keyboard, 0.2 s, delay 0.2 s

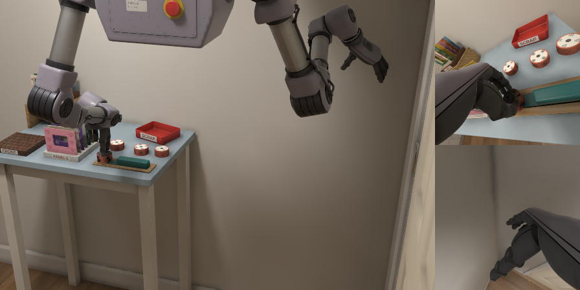R 464 475 1684, -1 88 48, 98 10 -17, 96, tips 15 -12 123, 26 105 124, 5 106 125, -16 106 122, -40 102 103. L -381 766 1704, -1 100 -1, 7 -1 -100, 34, tips 14 -22 124, 23 -72 126, 5 -72 125, -11 -40 66, -27 -37 59. Base. Camera 816, 0 40 92, 100 -1 0

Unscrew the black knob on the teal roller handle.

L> e21
